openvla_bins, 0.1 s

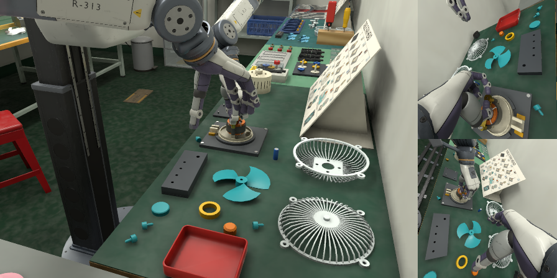R 18 -47 642, 0 88 47, 74 -31 59, 96, tips 15 -12 123, 21 106 124, 4 106 125, -13 107 122, -28 104 102. L 65 -46 899, 3 87 50, -42 -44 79, 1, tips 11 -34 107, 25 -56 108, 7 -44 74, -10 -41 65, -21 -39 59. Base. Camera 459, 0 -88 -48

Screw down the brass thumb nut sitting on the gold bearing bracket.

128 128 128 128 128 128 255 128 128 128 128 128 128 128 128 128 128 128 128 128 128 128 128 128 128 128 128 128 0 125 132 130 131 124 129 128 128 128 128 128 128 128 128 128 128 128 128
